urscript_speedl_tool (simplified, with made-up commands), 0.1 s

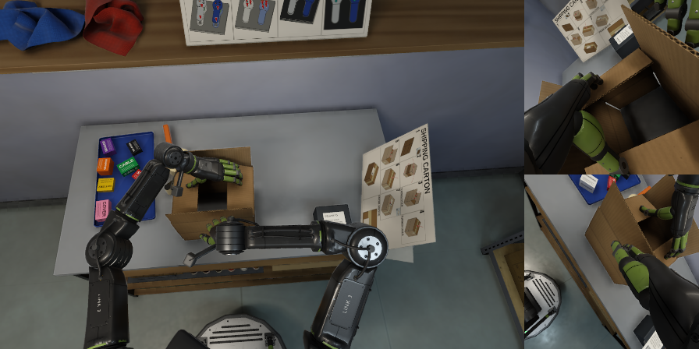R -89 953 224, 17 94 -30, -46 34 82, 30, tips 55 104 74, 27 144 97, 5 153 102, -18 145 97, -40 123 85. L -146 1025 461, 0 100 0, -100 0 -9, 96, tips 14 37 106, 21 -130 107, 3 -130 108, -13 -131 104, -31 -125 83. Base. Camera 1237, 1 90 44, 100 -1 0

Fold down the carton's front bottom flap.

right: speedl(in_tool([-0.038, 0.047, -0.022, 0.00, 0.00, 0.00]), a=5)
right: rq_move(176)
right: set_thumb([0.000, 0.000, 0.000])
right: set_index([0.000, 0.000, 0.000])
right: set_middle([0.000, 0.000, 0.000])
right: set_ring([0.000, 0.000, 0.000])
right: set_little([0.000, 0.000, 0.000])
left: speedl(in_tool([0.001, -0.003, 0.082, 0.00, 0.00, 0.00]), a=5)
left: rq_move(0)
left: set_thumb([0.000, 0.000, 0.000])
left: set_index([0.000, 0.000, 0.000])
left: set_middle([0.000, 0.000, 0.000])
left: set_ring([0.000, 0.000, 0.000])
left: set_little([0.000, 0.000, 0.000])
set_base([0.000, 0.000, 0.00])
